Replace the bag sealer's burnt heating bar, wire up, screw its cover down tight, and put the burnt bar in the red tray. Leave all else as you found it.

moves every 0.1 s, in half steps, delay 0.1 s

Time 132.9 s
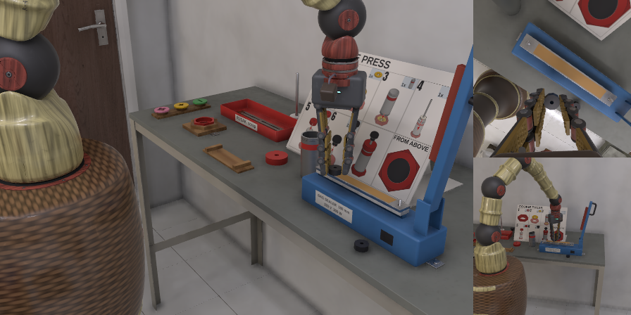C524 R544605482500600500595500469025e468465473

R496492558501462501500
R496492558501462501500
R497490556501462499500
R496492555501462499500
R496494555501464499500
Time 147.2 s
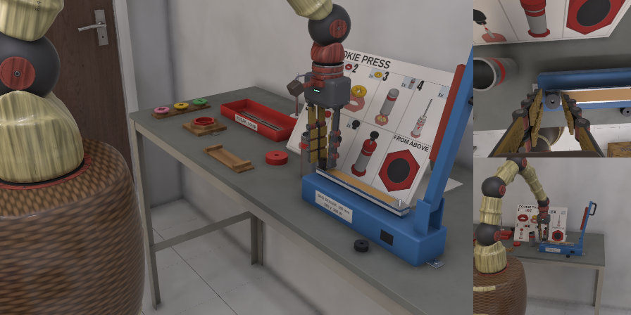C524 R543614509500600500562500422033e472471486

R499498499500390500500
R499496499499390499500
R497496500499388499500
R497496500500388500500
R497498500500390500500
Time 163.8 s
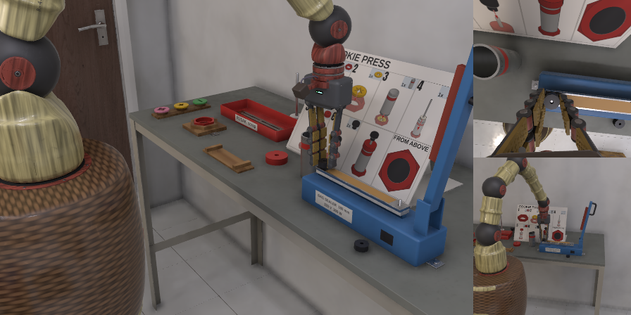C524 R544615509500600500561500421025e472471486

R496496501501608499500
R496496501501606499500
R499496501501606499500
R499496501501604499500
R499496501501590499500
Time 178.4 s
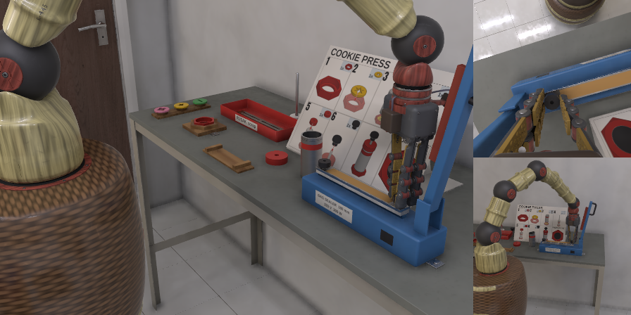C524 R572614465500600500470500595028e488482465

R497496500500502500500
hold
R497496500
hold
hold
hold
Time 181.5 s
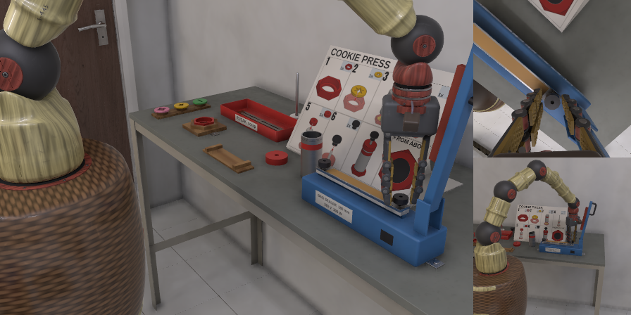C524 R573614465500600500599500484033e488481465

R497496500500492500500
R496496501500532500500
R496496501500568500500
R496496501500592500500
R496496501500604500500
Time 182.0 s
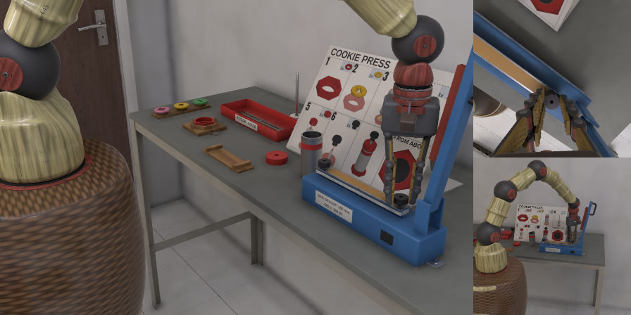C524 R573614465500600500593500463025e488481465

R496496501500608500500
R496496501500608500500
R496496501501608499500
R496496501501608499500
R497496503500608500500
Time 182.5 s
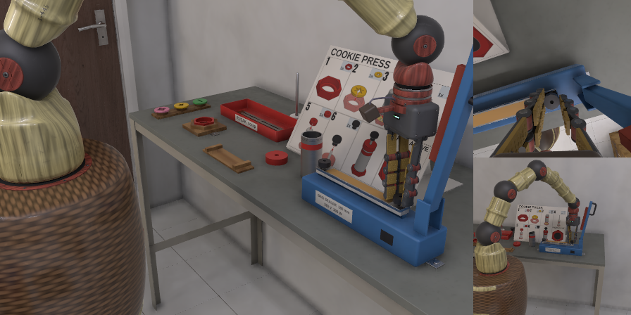C524 R573614465500600500523500403025e488481465

R497496503500608500500
R497496503501608499500
R497496503501608499500
R497496503501608499500
R497496503501608499500
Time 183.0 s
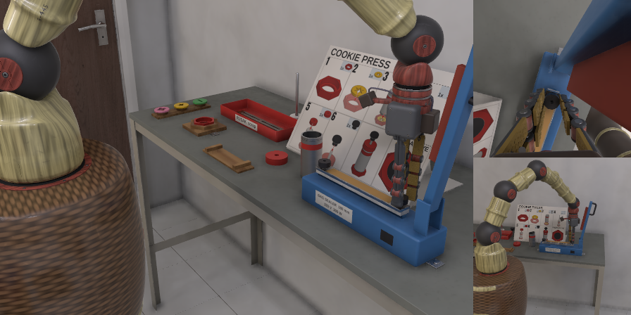C524 R573614465500600499433499426025e488481465

R497496503501608499500
R498496504501608499500
R500496503501608499500
R500496503501606499500
R499496501501608499500
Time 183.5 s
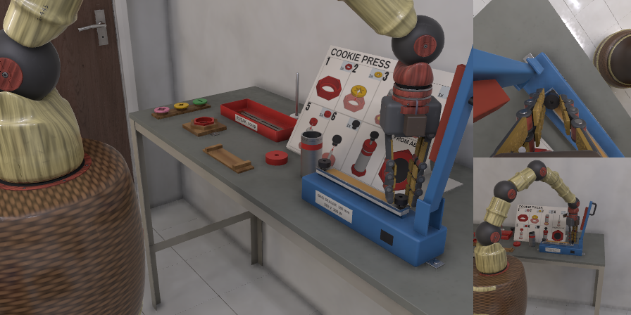C524 R572614465499600499401499513025e488481465

R499496501500608497500
R499496501500608497500
R499496501500604497510
R499496501500586497508
R499496501500562497500
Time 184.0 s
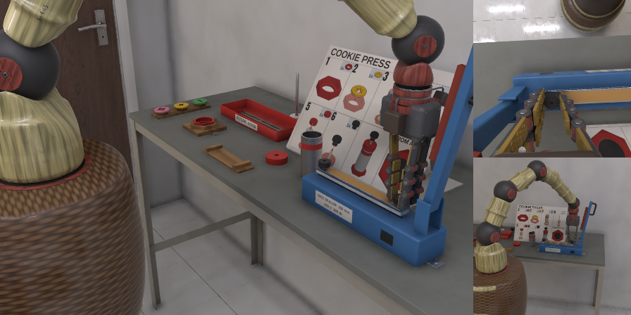C524 R572614465499600500452500588025e488481465

R499496501500534497500
hold
R497496500500502500500
hold
hold
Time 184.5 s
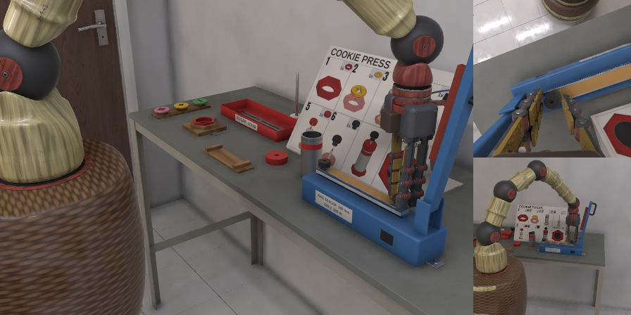C524 R573614465500600500472500596033e488481465

hold
R496496501500466500500
R496496501500430500500
R497496500500406500500
R499496501499398499500
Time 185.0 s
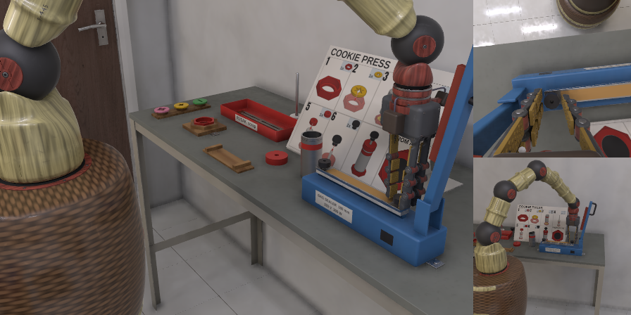C524 R572614465500600500444500583033e488481465

R499496501499394499500
R496496501500392500500
R497496500499392501500
R497496500500392500500
R497496500500392500500
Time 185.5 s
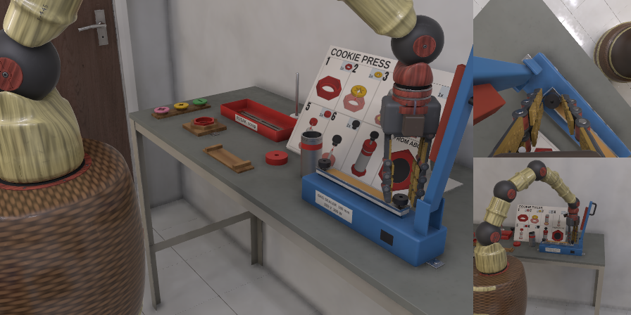C524 R573614465500600500400500501033e488481465

R497496500500392500500
R497496500499392499500
R497498503499394499500
R496496501500394500500
R497496500499392501500
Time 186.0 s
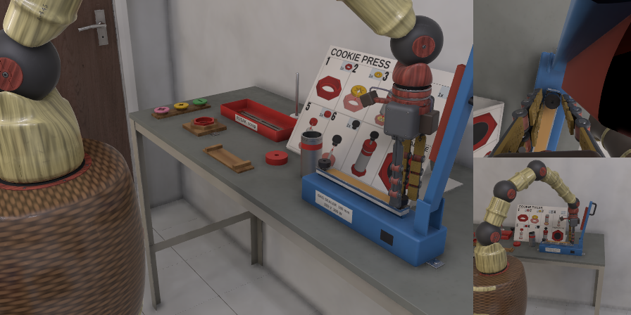C524 R573614465500600500442500419033e488481465

R497496500499392501500
R499498501500392500500
R499496501500392500500
R497496500499392499500
R496496501499394499500
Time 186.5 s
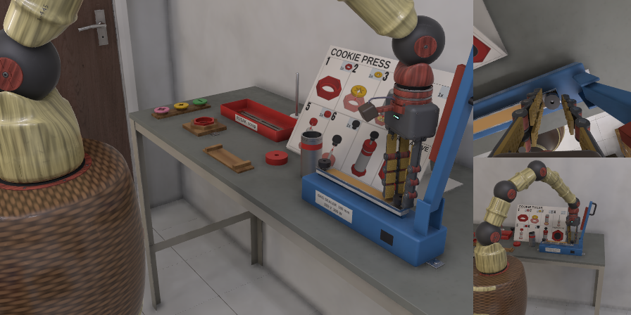C524 R573614465500600500535500406033e488482465

R496496501500394500500
R497496500500392500500
R497496500500396500483
R497496500500414500500
R499496501499438499500
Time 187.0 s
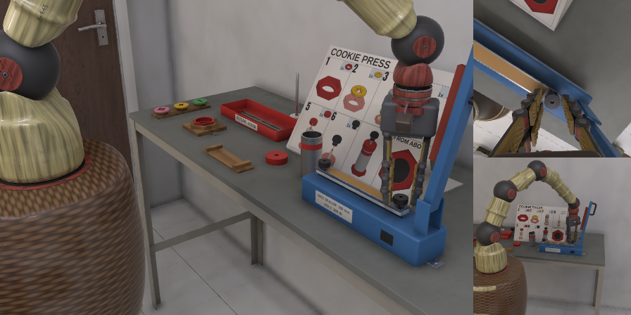C524 R572614465500600500596500472033e488481465

R499496501499466499500
R496496501500492500500
R496496501500532500500
R497496500500568500500
R497496500500592500500
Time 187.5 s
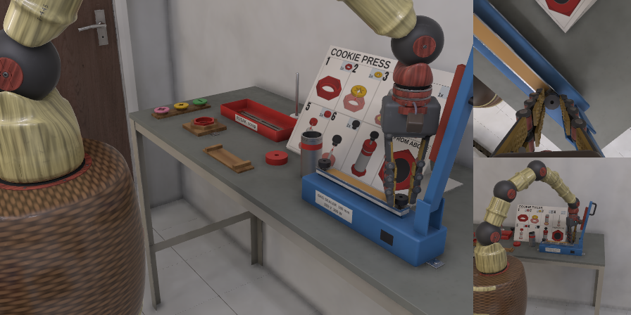C524 R573614465500600500598500478025e488481465

R497496500500602500500
R496496501501606499500
R496496501501608499500
R496496501500608500500
R496496501500608500500
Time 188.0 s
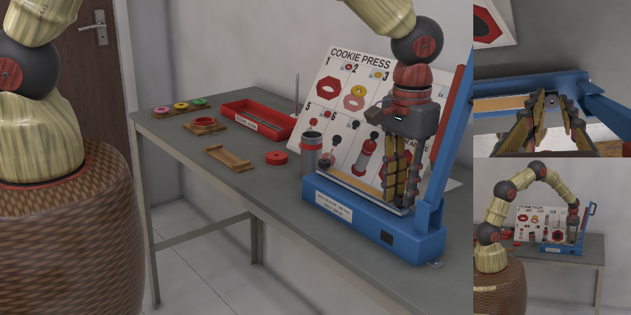C524 R573614465500600500541500409025e488481465

R496496501501608499500
R496496501501608499500
R496496501501608499500
R496496501501608499500
R497496503501608499500
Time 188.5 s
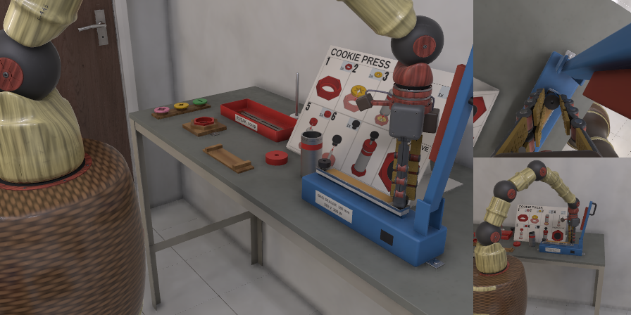C524 R573614465500600499448499414025e488481465

R497496503501608499500
R497496503501608499500
R497496503501606499500
R497496503501606499500
R497496503501608499500
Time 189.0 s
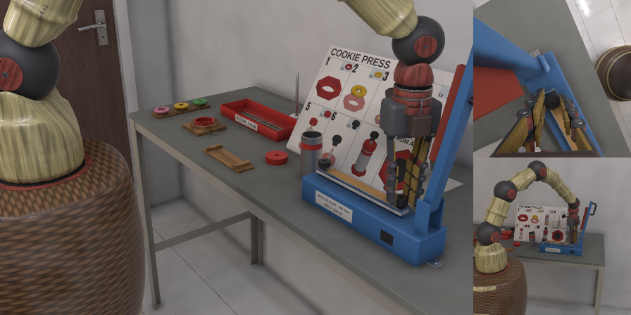C524 R573614465499600499400499493025e488482465

R497496503500608497500
R497496503500608497500
R497496503500608497500
R499496501500604497510
R499496501500586497509
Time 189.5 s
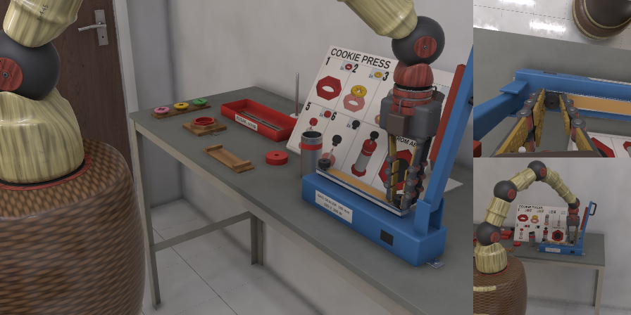C524 R572614465499600500438500578025e488482465

R499496501500564497500
R499496501500536497500
R499496501500512500500
hold
hold
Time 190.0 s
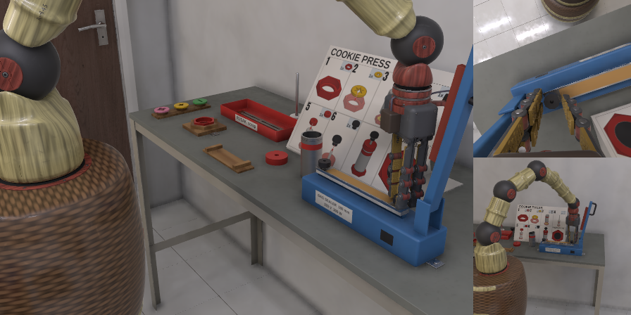C524 R573614465500600500472500596034e488482465

hold
hold
R496496501500466500500
R496496501500430500500
R497496500500406500500
R497496500499398499500
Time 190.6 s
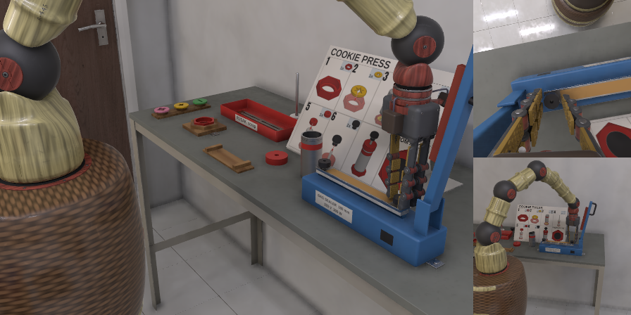C524 R573614465500600500450500587034e488482465

R497496500499394499500
R496496501500392500500
R497496500500392500500
R497496500500394500500
R497496500499394501500
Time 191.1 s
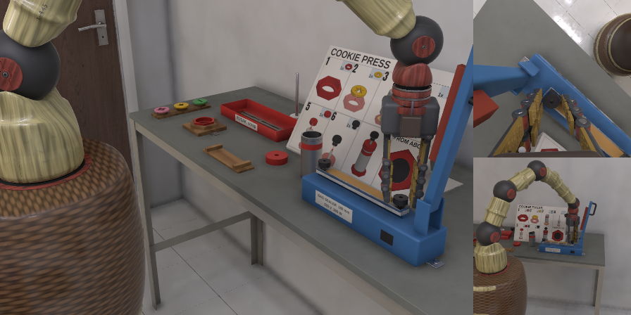C524 R573614465500600500401500511034e488481465

R496496501499392501500
R499496501500392500500
R499496501500392500500
R497496500499392499500
R496496501499392499500
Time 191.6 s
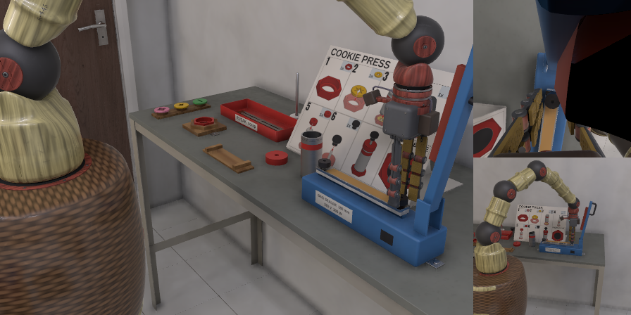C524 R573614465500600500435500424034e488482465

R496496501500394500500
R497496500500394500500
R497498500500392500500
R497496500499392501500
R497496500497392500500
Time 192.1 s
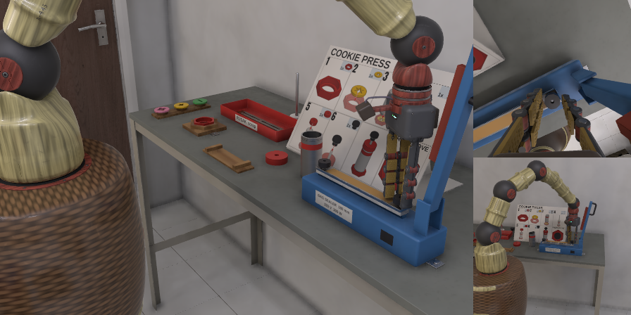C524 R572614465500600500525500403034e488481465

R499496501499392499500
R497496503500392500500
R497496500500396500483
R497496500500414500500
R497496500500438500500
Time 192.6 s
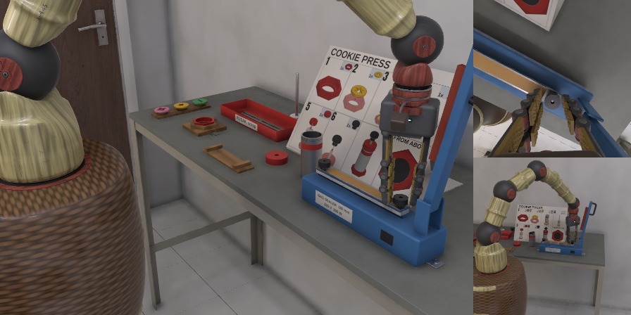C524 R573614465500600500594500465034e488482465

R499496501500466500500
R497496500500494500500
R496496501499532499500
R496496501499568499500
R496496501500592500500
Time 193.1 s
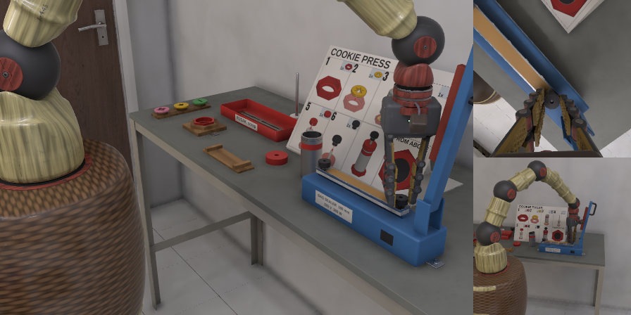C524 R573614465500600500599500485026e488482465

R496496501503604500500
R496496501501606499500
R496496501500608500500
R497496503500608500500
R497496503501608499500
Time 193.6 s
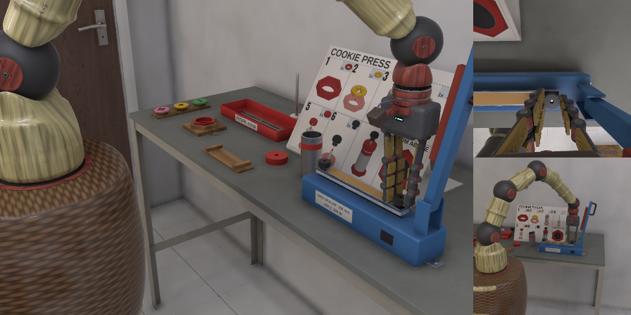C524 R573614465500600500550500413025e488482465

R497496503501608499500
R497496503501608499500
R497496503503606500500
R497496503503606500500
R499496501501608499500
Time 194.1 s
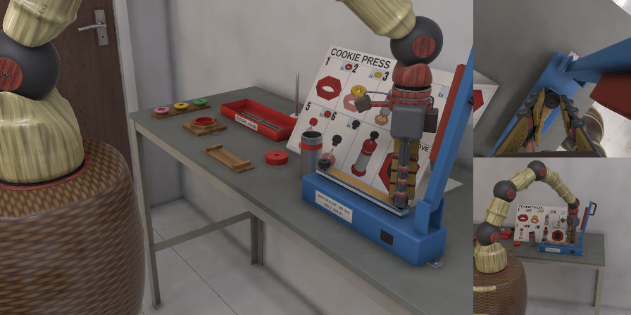C524 R572614465500600500457500410025e488482465

R499496501501608499500
R499496501501608499500
R499496501501608499500
R499496501501608499500
R497496500501608499500
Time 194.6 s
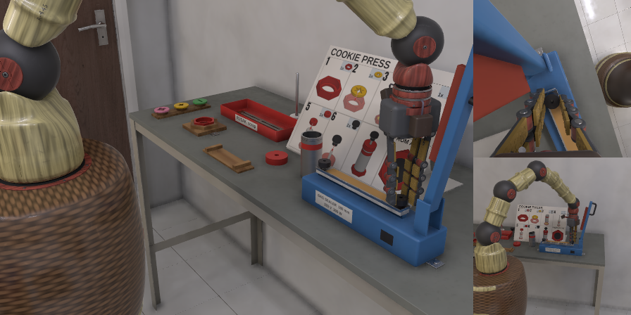C524 R572614465499600500401499484025e488482465

R497496500501608499500
R497496500500608497500
R497496500499608499500
R497496500500604500510
R497496500500586500508
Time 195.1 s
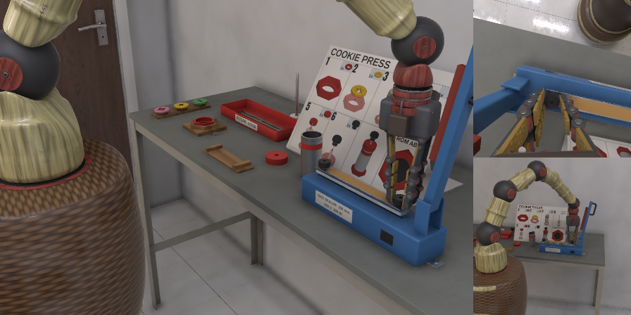C524 R573614465500600500431500572025e488482465

R496496501499562499500
R496496501499534499500
hold
R497496500500502500500
hold
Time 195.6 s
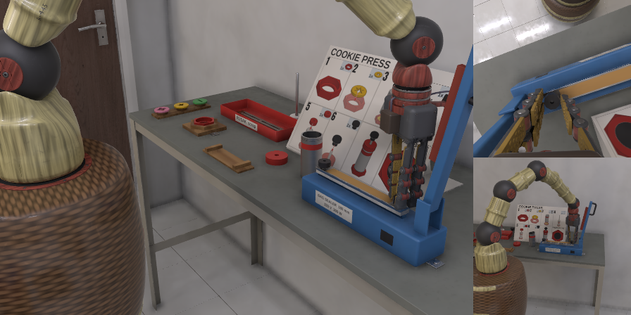C524 R572615465500600500472500596033e488482465

hold
hold
R496496501500464500500
R496496501500430500500
R496496501500406500500
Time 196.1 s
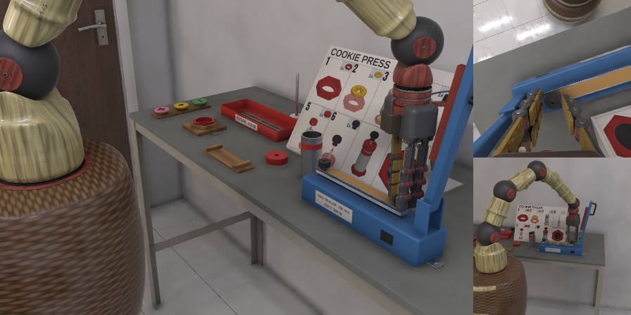C524 R573614465500600500464500593033e488482465

R499496501500398500500
R499496501500394500500
R497496500499392499500
R497496500499392499500
R496496501500392500500
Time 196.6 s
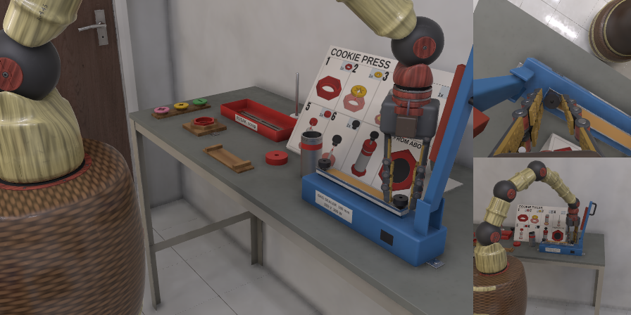C524 R573615465500600500405500530033e488482465

R497496500499394501500
R497496500499394501500
R499496501500392500500
R499496501500392500500
R497496500500392500500
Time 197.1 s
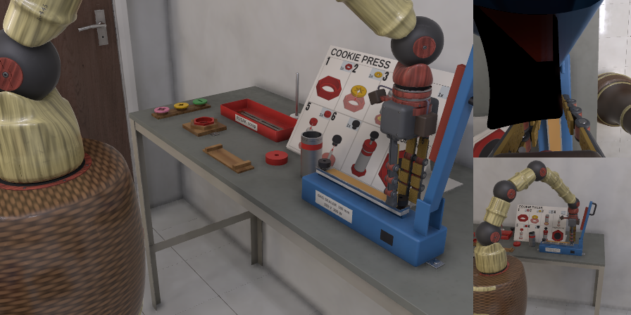C524 R573614465500600500421500438033e488482465

R496496501500392500500
R497496500500392500500
R497496500499394499500
R497496500499394499500
R497496503500392500500
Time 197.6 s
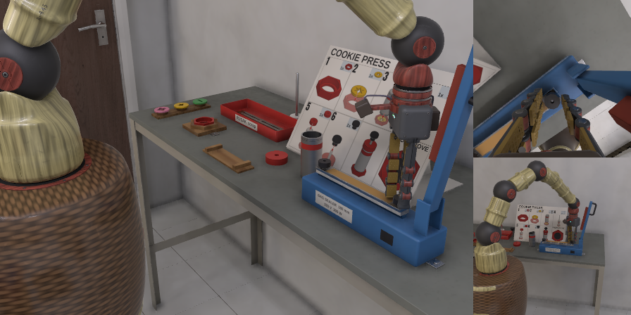C524 R573614465500600500506500400033e488482465

R497496503499392501500
R497496500500392500500
R497496500499392499500
R497496500499396499484
R497496503500414500500
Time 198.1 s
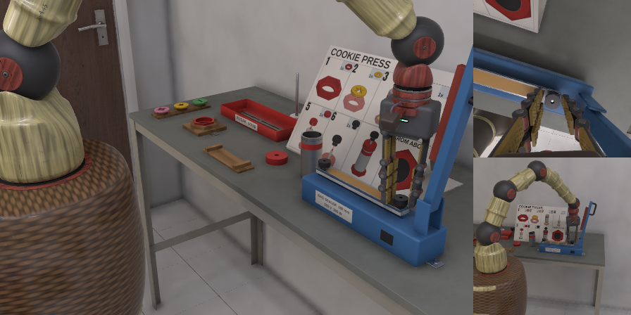C524 R573614465500600500586500448033e488482465

R499496501500438500500
R497496500500466500500
R497496500500494500500
R496496501500532500500
R496496501500568500500
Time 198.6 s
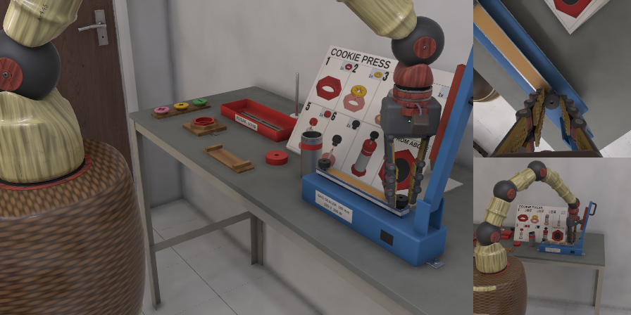C524 R573614465500600500600500492026e488482465

R496496501500592500500
R496496501500604500500
R496496501500608500500
R496496501500608500500
R496496501501608499500
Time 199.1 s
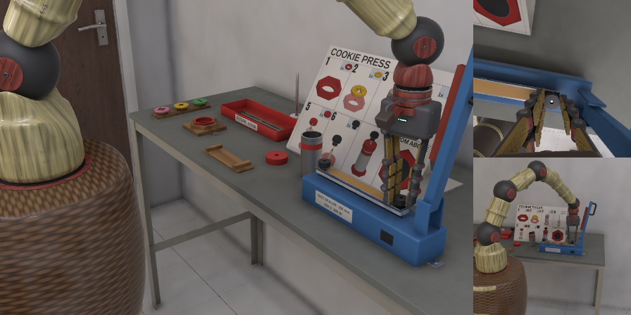C524 R573614465500600500566500424025e488482465

R494496503501608499500
R494496503500608500500
R494496503501608501500
R496496504503608500500
R497496503501608499500
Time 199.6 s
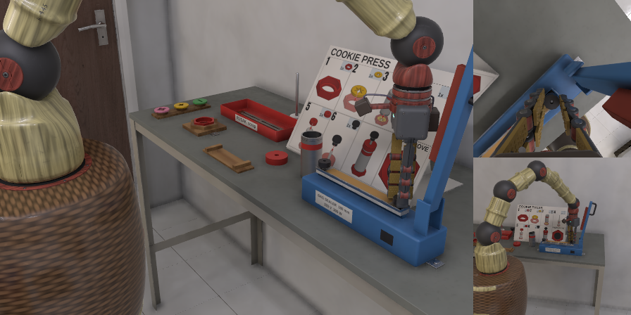C524 R573615465500600500476500403025e488482465

R497496503501608499500
R497496503501610499500
R497496503501610499500
R497496503501608499500
R497496503501608499500
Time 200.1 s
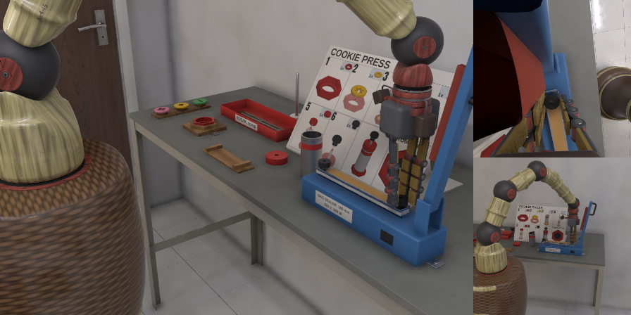C524 R572615465500600499406499465025e488482465

R497496503501608499500
R497496503501608499500
R499496501500608497500
R499496501500610497500
R499496501500606497510
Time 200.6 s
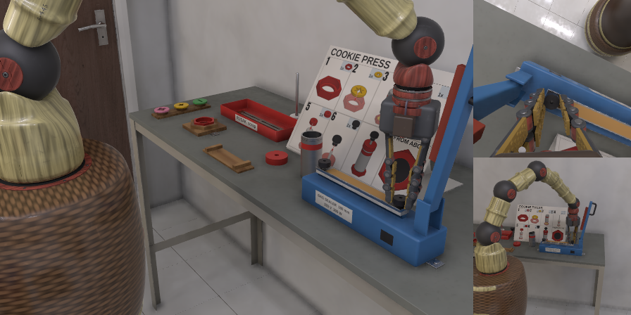C524 R572615465499600500418499557025e488482465

R499496501500586497508
R499496501500562497500
R499496501500534497500
R497496500500512500500
hold
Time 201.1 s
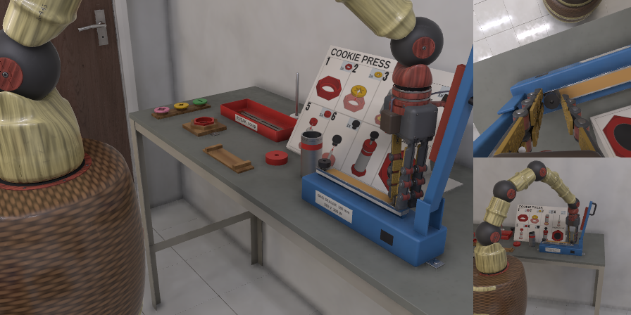C524 R573615465500600500471500596033e488482465

hold
hold
hold
R497496503500466500500
R497496503500430500500
R499496501499406499500
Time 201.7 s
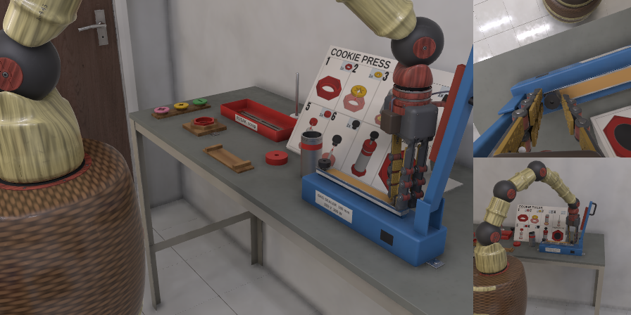C524 R572615465500600500464500593033e488482465

R497496500499398499500
R497496500500394500500
R497496500500392500500
R497496500500392500500
R496496501500394500500
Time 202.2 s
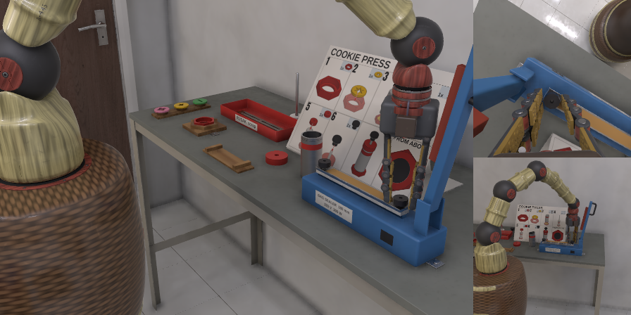C524 R573615465500600500404500530033e488482465

R496496501499394501500
R497496500497392500500
R499496501500392500500
R497496500500392500500
R497496500500392500500
